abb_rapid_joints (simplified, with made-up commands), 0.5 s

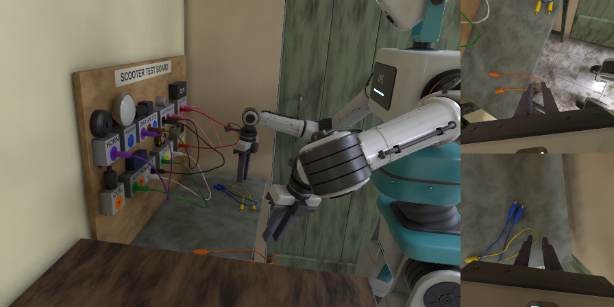R joints 31 29 -16 77 31 -97 26, 524 -362 777, 8 -3 -100, -32 -95 0, 26. L joints 76 38 -112 125 40 -65 41, 381 88 806, 33 -18 -93, -84 -50 -21, 22. Torso joints 391. Base. Camera 372 908 1320, 15 -93 -33, -98 -17 3
T_ROB_R: MoveAbsJ [30.9,28.5,-16.2,77.3,30.8,-97.5,25.9], v10, fine, tool0;
T_ROB_R: g_MoveTo 26.3;
T_ROB_L: MoveAbsJ [75.9,37.9,-112.2,125.0,39.7,-64.6,40.7], v10, fine, tool0;
T_ROB_L: g_MoveTo 21.7;
Set_torso [391.1];
Set_base [0.0,0.0,0.0];

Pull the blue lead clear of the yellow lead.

T_ROB_R: MoveAbsJ [31.1,28.4,-16.2,76.8,30.8,-97.2,25.8], v10, fine, tool0;
T_ROB_L: MoveAbsJ [77.3,37.1,-111.8,125.4,41.6,-65.2,40.6], v20, fine, tool0;
Set_torso [390.2];
